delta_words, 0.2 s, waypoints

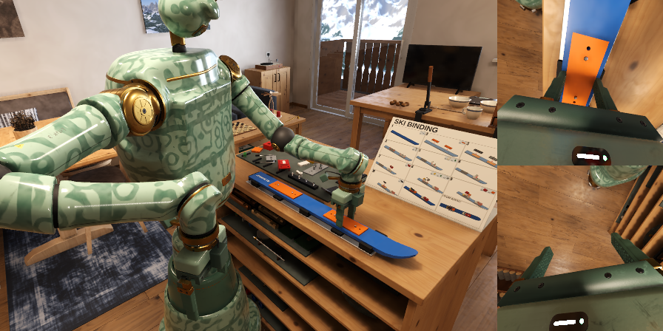R -100 478 429, 1 100 -1, 37 0 93, 110. L 293 609 812, 0 100 1, 79 0 62, 51. Base. Camera 653, -2 44 90, 100 4 0

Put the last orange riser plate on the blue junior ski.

R right 0 L right 0 open 15 B500500500
